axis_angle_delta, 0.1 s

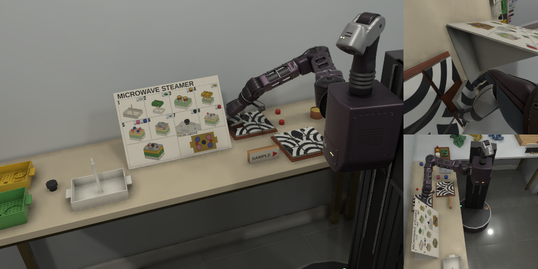R 340 -528 49, -4 -54 -84, 97 20 -17, 33, tips 13 9 105, 13 72 105, 6 38 52, -9 36 47, -18 36 43. Base. Camera 502 951 853, -1 -86 -50, -100 6 -8

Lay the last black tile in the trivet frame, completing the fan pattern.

position: -0.1 0.0 -1.2; rotation: -0.77 0.17 -0.61 0.8; gripper: 1.8; thumb: 0.1 1.2 -0.1; index: 0.1 -1.2 -0.1; middle: 0.0 0.0 0.0; ring: 0.0 0.0 0.0; little: 0.0 0.0 0.0
